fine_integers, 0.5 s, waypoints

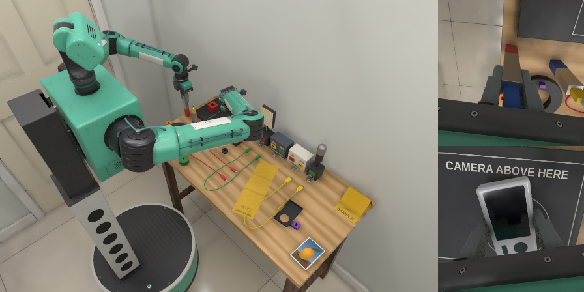R 669 -13 42, 22 6 -97, 28 -96 1, 57. L 539 232 119, 0 0 -100, -5 -100 0, 23. Base. Camera -130 -926 1158, 41 55 -73, 77 -64 -4
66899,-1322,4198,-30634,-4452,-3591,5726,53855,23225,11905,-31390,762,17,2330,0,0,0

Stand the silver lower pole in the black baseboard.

64636,-5108,11004,-31033,-1649,-3306,4739,57614,21151,18027,-31430,379,-110,1357,-13,-4,-2
